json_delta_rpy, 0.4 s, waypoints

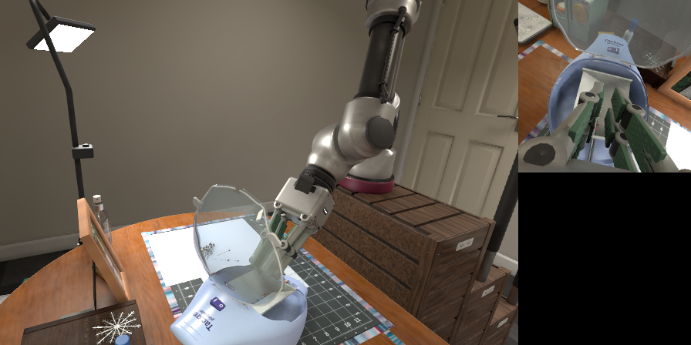R 801 209 145, 68 21 -70, 31 -95 1, 13. Camera 1040 560 440, -48 -82 -32, -87 49 8

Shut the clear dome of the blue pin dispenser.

{"arm": {"position": {"x": 8.3, "y": -20.0, "z": 56.3}, "rotation": {"roll": -4.9, "pitch": 0.8, "yaw": 14.2}, "grip": 0.17}}
